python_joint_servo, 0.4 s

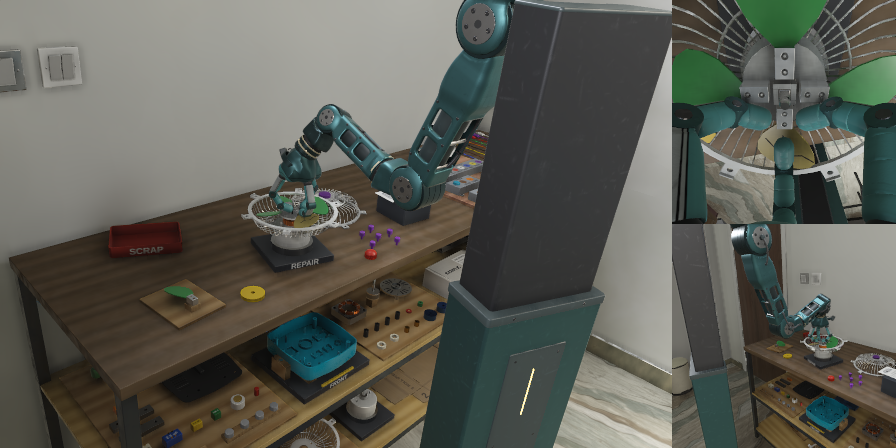R joints -19 14 98 29 -83 136, 459 184 947, 0 0 -100, -40 -92 0, 25, tips 0 -21 137, 18 10 136, -18 10 136. Torso joints 803. Base. Camera -706 627 1530, 81 -38 -44, -39 -92 7
arm.servo_j([-0.328, 0.237, 1.710, 0.500, -1.450, 2.374])
arm.gripper.move(0.025)
arm.move_thumb(0.000, -0.021, 0.137)
arm.move_index(0.018, 0.010, 0.136)
arm.move_middle(-0.018, 0.010, 0.136)
torso.move(0.803)
base.move(0.000, 0.000, 0.000)

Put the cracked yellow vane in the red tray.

arm.servo_j([-0.327, 0.234, 1.700, 0.501, -1.437, 2.367])
arm.gripper.move(0.024)
arm.move_thumb(0.000, -0.019, 0.137)
arm.move_index(0.017, 0.010, 0.136)
arm.move_middle(-0.017, 0.010, 0.136)
